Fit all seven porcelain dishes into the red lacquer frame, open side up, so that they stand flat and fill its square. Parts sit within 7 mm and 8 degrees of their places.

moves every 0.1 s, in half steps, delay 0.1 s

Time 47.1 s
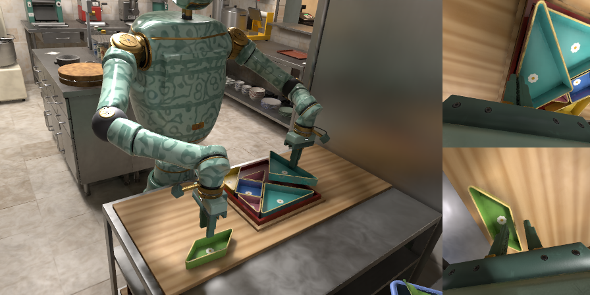C528 R503654416499600501451499587030e436590442 L578649505492599494419490443003e584599580

hold
hold
R499502502 L501504498
R500506503497500500500 L500510497500500503500
R500514503 L498520499
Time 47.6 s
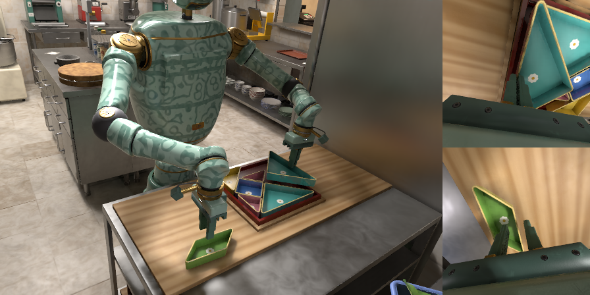C528 R503654416500600501451499587030e436590442 L578649505492599494418490443003e584599580

R499520502 L500530500
R499520502500502500500 L500532500
R500518500 L499528502
R499514502 L499520502
R499508502 L499508502
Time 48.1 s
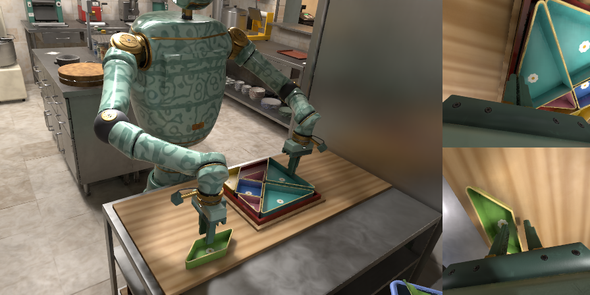C528 R503659416500600500451500587030e437592443 L578657504490599494418489443003e582603580

L499500502
hold
hold
R500498500500500500470 L498500499500500500513
hold
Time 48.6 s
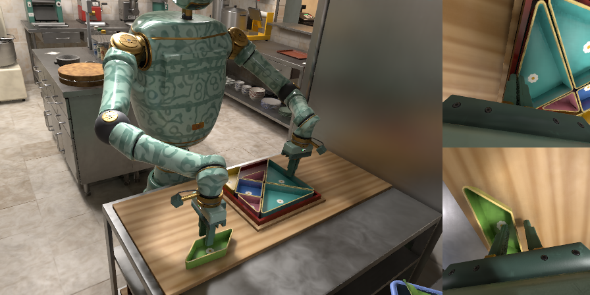C528 R503660416500600500451500587030e437593443 L578659504491599494418489443004e581603580

hold
R499500502
R499496502498500499500 L500496503
R499486502 L500490503
R497472503497500497500 L499480502
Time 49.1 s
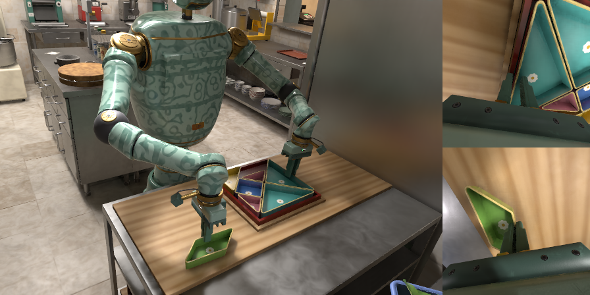C528 R503658416500600499451501587003e436592443 L578658504491599494418489443016e581603580

R500454500491500495500 L500472500
R500448500489500494500 L500472500
R500456500491500495500 L499478502
R500472500 L499486502
R500488503
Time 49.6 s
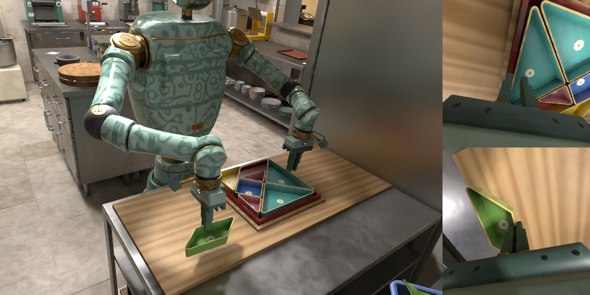C528 R503648416504600491451510587003e432588441 L578652504491599494418489443016e583600580

hold
R500498500
hold
R502496510 L503496503
R507496526498498499500 L508492506501500498500
R518496551 L516486513
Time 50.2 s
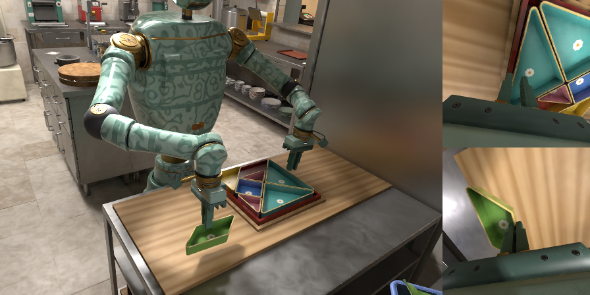C528 R503648417504600492452509587003e432588441 L579652504491599494418489443016e583600580

R528496577500498500500 L523480519503500497500
R535496597 L529476521502500494500
R538494605501496498500 L532474524502500494500
R539496608501496498500 L532474524503500497500
R539496611 L534478525504500495500
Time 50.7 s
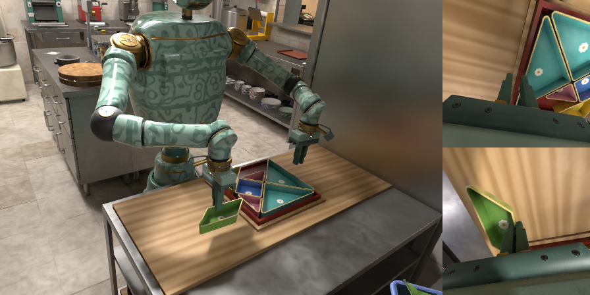C528 R512647440505599491449510586003e438590442 L586646510495600496418493443016e587595584

R540496609500496500500 L535482523504500495500
R540496609e561514521 L535482523504500495500
R537498607502496501500 L532484524503500497500
R537498610503496500500 L530488524504500495500e503496515
R539498611501496498500 L526490519
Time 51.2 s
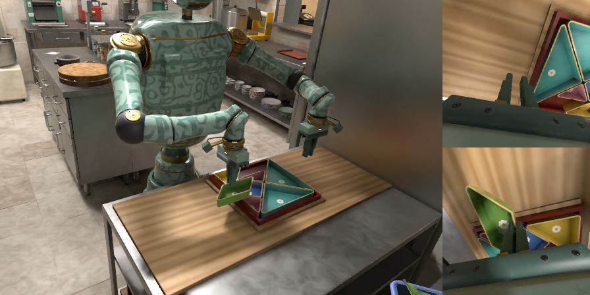C528 R522647470504600491447510584003e455593448 L595641516498600499418498443016e589592588

R539500611 L520492514503500497500
R539500608500498500500 L511496509
R539498608500496500500 L503498505
R537498607501496498500e568508560
R535500600501496498500
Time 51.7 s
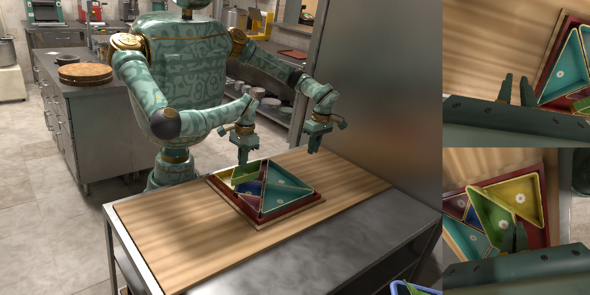C528 R533647499504600491444510582003e476594461 L599640519500600501418500443016e589591590

R531500586
R522500562
R512498536
R503498515
hold
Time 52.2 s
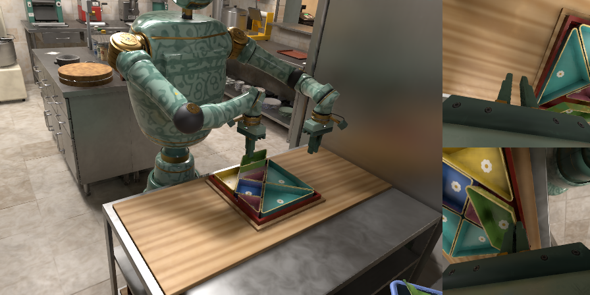C528 R539648516505600492443509582003e485594471 L599640519500600501418500443016e589591589

hold
hold
R501504498
R505512497
R504524498
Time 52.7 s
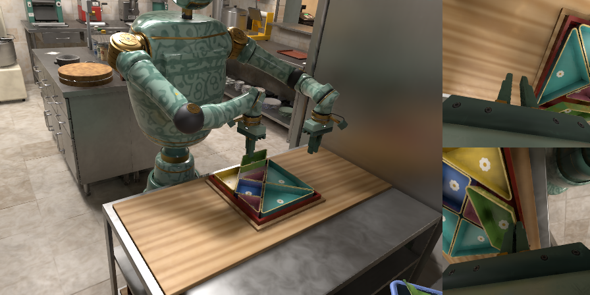C528 R540649516505600492443509582003e484595472 L599640519500600501418500443016e589591590

R503534500
R499534502
R497530500
R498522499
R500512500500500500513
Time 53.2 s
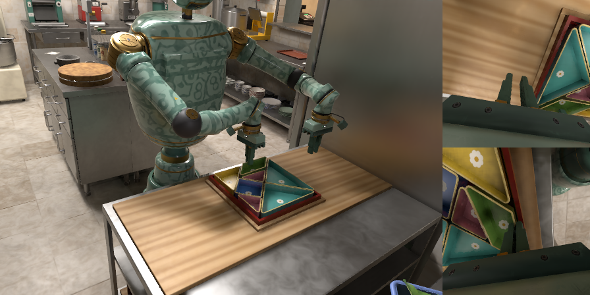C528 R540657516505600492443509582003e483599474 L599640519500600501418500443016e589591590

hold
R499500502
hold
hold
R500492500
R500484500
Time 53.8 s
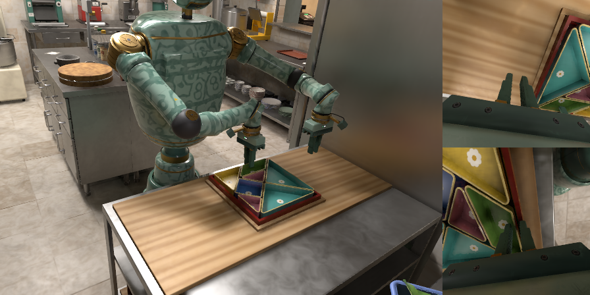C528 R540658516505600492443509582016e483600474 L599640519500600501418500443016e589591590

R500474500
R497466497
R486454492e499480479
R471446482502500501519
R450446467503500503500
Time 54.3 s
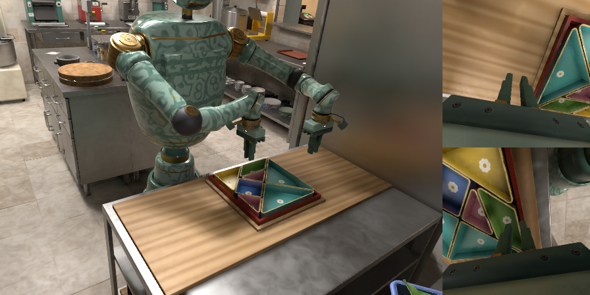C528 R537647514505600493443509582020e482595469 L599640519500600501418500443016e589591590

R431448455503500503530
R420460446503500505500
R417470443503500505500e429480435
R416474442505500504500e418486439
R414476444505500504500e414482444
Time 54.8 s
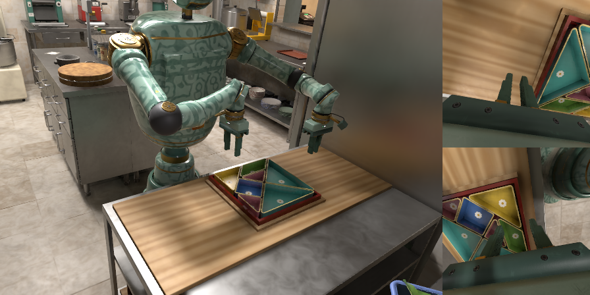C528 R519637502503600496443505582050e470588454 L599640519500600500418500443016e589591590

R416478445503500505500e414480451
R423478448503500505500
R442484461503500505500
R462490474
R482494488 L500500500
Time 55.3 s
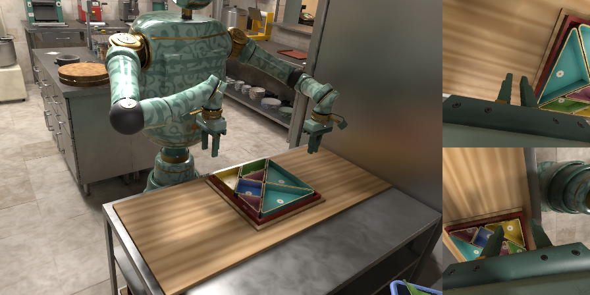C528 R500632489501600500443501582050e448584442 L599640519500600500418500443016e589591590

R493498497
R497500500
hold
hold
hold
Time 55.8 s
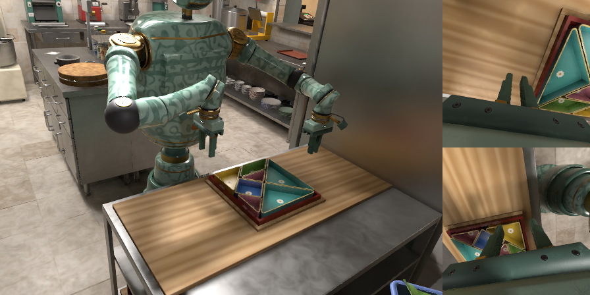C528 R499632488500600499443501582050e445583441 L599640519500600501418500443016e589591589

hold
hold
hold
hold
hold
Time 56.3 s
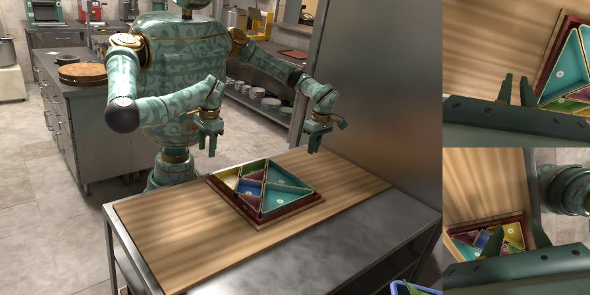C528 R499632488500600499443501582050e445583441 L599640518500600501418500443016e589591589

done
